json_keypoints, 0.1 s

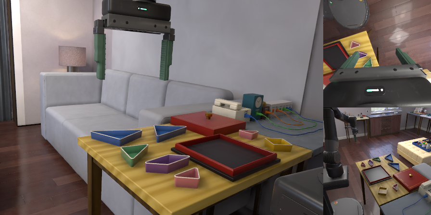R 291 385 1080, 0 0 -100, 0 100 0, 110. Base. Camera -138 549 1114, 87 -45 -20, -45 -89 6
{"arm": {"points": [290.6, 385.3, 1199.6, 290.6, 320.0, 1079.7, 290.6, 450.0, 1079.5]}, "base": [0.0, 0.0, 0.000]}

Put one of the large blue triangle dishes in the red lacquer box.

{"arm": {"points": [293.7, 384.4, 1198.3, 293.2, 319.1, 1078.5, 294.3, 449.1, 1078.1]}, "base": [-0.2, 0.1, 0.000]}
